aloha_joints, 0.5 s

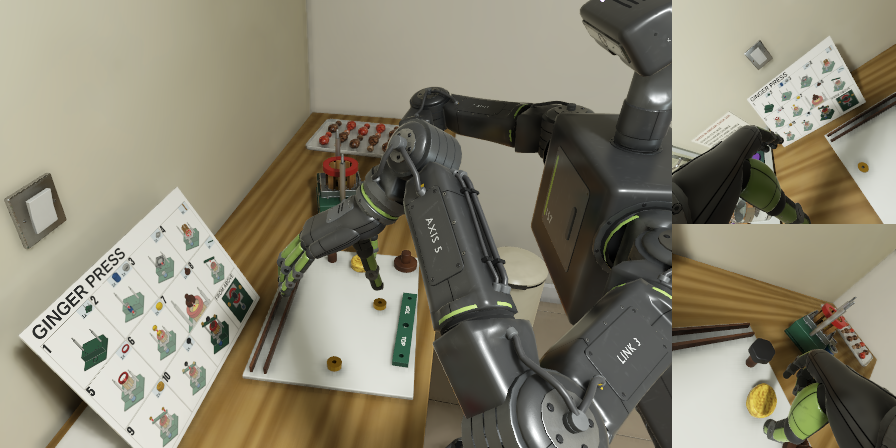R joints 84 43 -102 119 54 -107 137, 426 -231 71, -1 -1 -100, 49 -87 1, 43, tips 15 7 124, 16 86 125, 6 43 74, -10 40 66, -22 39 59. L joints 90 51 -59 121 71 -102 62, 449 196 307, 0 0 -100, -100 0 0, 96, tips 15 12 123, 21 -106 124, 4 -106 125, -13 -107 122, -28 -104 102. Torso joints 440. Base. Camera 385 726 736, 9 -84 -54, -99 -11 -1
[1.568, 0.892, -1.024, 2.115, 1.240, -1.780, 1.079, 1.00, 0.015, 0.012, 0.123, 0.021, -0.106, 0.124, 0.004, -0.106, 0.125, -0.013, -0.107, 0.122, -0.028, -0.104, 0.102, 1.470, 0.750, -1.778, 2.084, 0.949, -1.874, 2.399, 0.44, 0.015, 0.007, 0.124, 0.016, 0.086, 0.125, 0.006, 0.043, 0.074, -0.010, 0.040, 0.066, -0.022, 0.039, 0.059, 0.440, 0.000, 0.000, 0.000]

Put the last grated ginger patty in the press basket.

[1.566, 0.893, -1.024, 2.117, 1.239, -1.779, 1.079, 1.00, 0.015, 0.012, 0.123, 0.021, -0.106, 0.124, 0.004, -0.106, 0.125, -0.013, -0.107, 0.122, -0.028, -0.104, 0.102, 1.458, 0.704, -1.804, 2.030, 0.964, -1.859, 2.476, 0.44, 0.015, 0.007, 0.124, 0.016, 0.086, 0.125, 0.006, 0.043, 0.074, -0.010, 0.040, 0.066, -0.021, 0.039, 0.059, 0.440, 0.000, 0.000, 0.000]
